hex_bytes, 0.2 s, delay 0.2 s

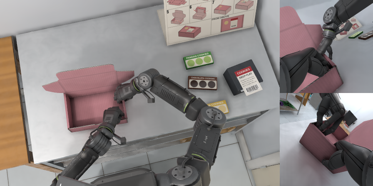R -67 1377 386, -8 100 -2, -96 -8 -25, 5, tips 12 35 103, 18 52 105, 4 52 104, -10 51 102, -23 51 92. L -74 1332 313, 36 89 27, 0 29 -96, 0, tips 10 -39 101, 16 -38 104, 3 -41 105, -10 -42 102, -23 -43 92. Base. Camera 1402, 0 96 29, 100 0 0

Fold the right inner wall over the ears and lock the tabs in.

7FF7FA80C800800800FF48008008008008008008008008008008008008008008007D37FD7DA800800800FFF7EE86984B8097BD8237FE7DB80C800800800800800800800800800
